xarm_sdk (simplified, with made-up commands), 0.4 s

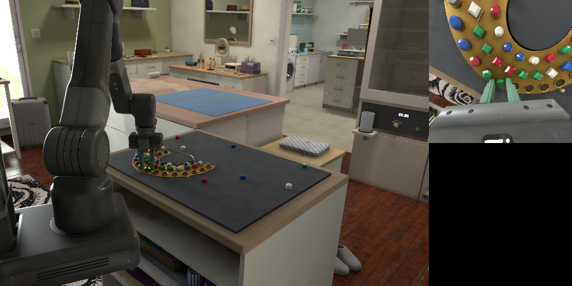R 290 318 31, 0 0 -100, 90 -44 0, 24. Base. Camera 40 -846 533, 38 86 -33, 92 -39 2
arm.set_servo_cartesian([289.5, 317.8, 31.1, 180.0, 0.2, 63.9])
arm.set_gripper_position(189)
base.move(0.0, 0.0, 0.0)

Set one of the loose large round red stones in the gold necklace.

arm.set_servo_cartesian([304.0, 302.9, 57.8, 179.9, 0.2, 61.5])
base.move(0.1, -0.1, 0.0)
